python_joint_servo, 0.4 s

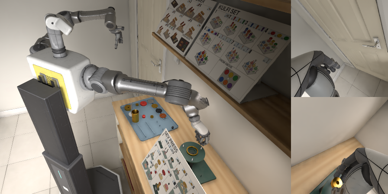R joints 17 98 -56 88 -117 68 -53, 329 -734 153, -1 0 -100, -38 -92 0, 18, tips 15 32 134, 25 67 135, 6 65 135, -11 47 60. L joints 97 47 -71 92 -112 93 -97, 661 82 488, 0 0 -100, -94 -35 0, 104, tips 9 10 133, 25 -112 135, 6 -113 135, -11 -113 131. Torso joints 924. Base. Camera -555 -843 1083, 70 39 -59, 49 -87 1
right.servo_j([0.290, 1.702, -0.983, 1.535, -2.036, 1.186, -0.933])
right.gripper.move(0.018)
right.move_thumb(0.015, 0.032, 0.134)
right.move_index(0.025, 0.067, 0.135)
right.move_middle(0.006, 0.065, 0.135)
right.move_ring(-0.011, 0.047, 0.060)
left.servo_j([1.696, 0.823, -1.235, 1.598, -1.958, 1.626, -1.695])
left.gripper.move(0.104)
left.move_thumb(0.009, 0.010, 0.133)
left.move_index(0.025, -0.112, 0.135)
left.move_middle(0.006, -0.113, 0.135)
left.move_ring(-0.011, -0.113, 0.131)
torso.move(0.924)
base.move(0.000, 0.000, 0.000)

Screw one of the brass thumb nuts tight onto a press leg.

right.servo_j([0.262, 1.699, -0.994, 1.490, -2.030, 1.130, -0.946])
right.gripper.move(0.003)
right.move_thumb(0.016, 0.045, 0.130)
right.move_index(0.024, 0.060, 0.133)
right.move_middle(0.006, 0.060, 0.133)
right.move_ring(-0.011, 0.046, 0.061)
left.servo_j([1.695, 0.824, -1.235, 1.598, -1.959, 1.625, -1.695])
